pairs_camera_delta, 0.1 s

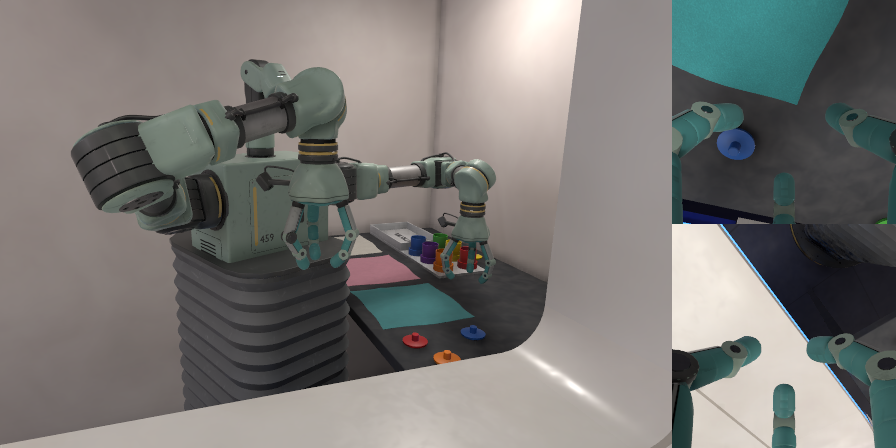R -28 51 735, -1 97 24, 74 -16 65, 39, tips 0 -28 146, 24 14 146, -24 14 146. L 330 123 1168, 0 97 24, 39 -22 89, 69, tips 0 43 147, 36 -21 146, -37 -21 146. Base. Camera 1396, 1 -97 -24

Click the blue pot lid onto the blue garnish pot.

R: position x=+0 y=+0 z=+0 thumb thumb_x=+0 thumb_y=+0 thumb_z=+0 index index_x=+0 index_y=+0 index_z=+0 middle middle_x=+0 middle_y=+0 middle_z=+0 | L: position x=-3 y=+16 z=-59 rotation rx=-0.5 ry=+1.9 rz=+0.6 grip=+1 thumb thumb_x=+0 thumb_y=+0 thumb_z=+0 index index_x=+0 index_y=-1 index_z=+0 middle middle_x=+0 middle_y=+0 middle_z=+0
